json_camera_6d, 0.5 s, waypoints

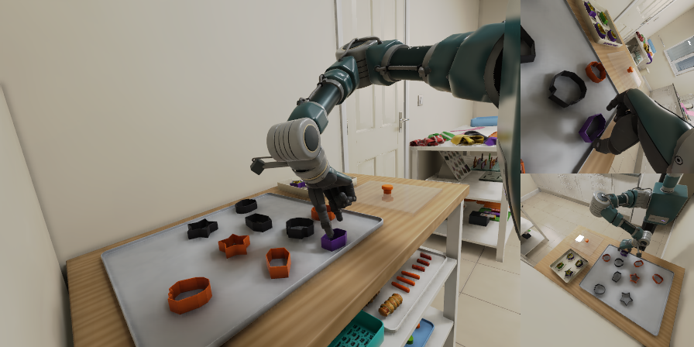R 160 106 536, 31 95 9, 52 -25 82, 41, tips 15 8 125, 15 85 126, 6 44 74, -10 40 66, -21 39 60. Base. Camera 1147, -12 -97 -21
{"arm": {"position": [0.160, 0.106, 0.536], "rotation": [-0.796, 0.211, 0.567, 0.518, -0.247, 0.819], "gripper": 0.041, "thumb": [0.015, 0.008, 0.125], "index": [0.015, 0.085, 0.126], "middle": [0.006, 0.044, 0.074], "ring": [-0.010, 0.040, 0.066], "little": [-0.021, 0.039, 0.060]}, "base": [0.000, 0.000, 0.000]}

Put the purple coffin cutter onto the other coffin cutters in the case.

{"arm": {"position": [0.157, 0.120, 0.532], "rotation": [-0.797, 0.205, 0.569, 0.519, -0.252, 0.817], "gripper": 0.052, "thumb": [0.015, 0.001, 0.125], "index": [0.015, 0.092, 0.126], "middle": [0.006, 0.044, 0.074], "ring": [-0.010, 0.040, 0.066], "little": [-0.021, 0.040, 0.059]}, "base": [0.000, 0.000, 0.000]}
